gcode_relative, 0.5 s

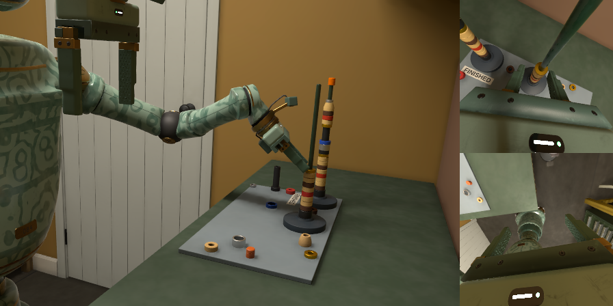R 462 -192 359, 0 0 -100, 0 -100 0, 110. L 672 352 169, 72 12 -69, 17 -99 0, 46. Base. Camera 764 -660 428, -26 94 -24, 96 28 6

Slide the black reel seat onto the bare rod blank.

T2 G91 G1 X-75.6 Y78.4 Z-16.7 A0.3 B0.1 C2.9 S38.4
